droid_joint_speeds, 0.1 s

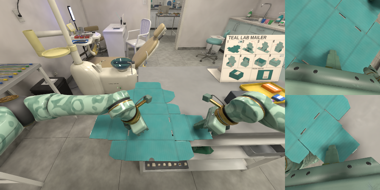R joints 55 70 -53 129 -129 82 -25, 435 -247 868, 24 32 -92, 82 -58 1, 0. L joints 85 27 -88 119 -140 84 3, 430 -9 868, 18 -37 -91, -91 -42 0, 0. Torso joints 254. Base. Head 0 43. Camera 184 0 1294, 73 0 -68, 0 -100 0

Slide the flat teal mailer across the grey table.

[0.04, -0.01, 0.01, 0.01, -0.01, 0.06, 0.03, 1.00, 0.02, 0.01, 0.01, 0.02, 0.01, 0.02, 0.01, 1.00, 0.000, 0.000, 0.000, 0.00, 0.00, 0.00]
